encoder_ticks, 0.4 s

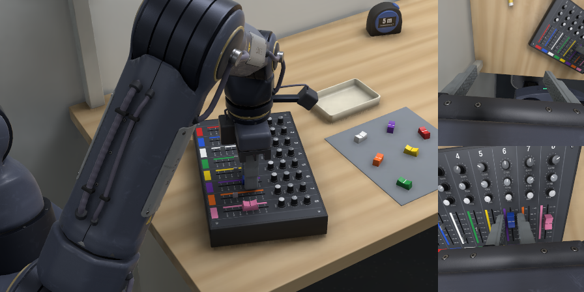R joints -33 41 0 95 -20 56 68, 429 15 58, 0 1 -100, -37 -93 -1, 20. L joints -5 10 2 77 -20 95 5, 429 284 290, 0 0 -100, 0 -100 0, 110. Torso joints 423. Camera -23 -746 802, 37 70 -61, 87 -49 -4
1673,2517,2048,3132,1824,2686,2819,20,1996,2159,2070,2930,1817,3127,2106,110,423

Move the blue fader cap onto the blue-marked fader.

1670,2516,2047,3134,1820,2685,2819,0,1996,2159,2070,2930,1817,3126,2106,110,423
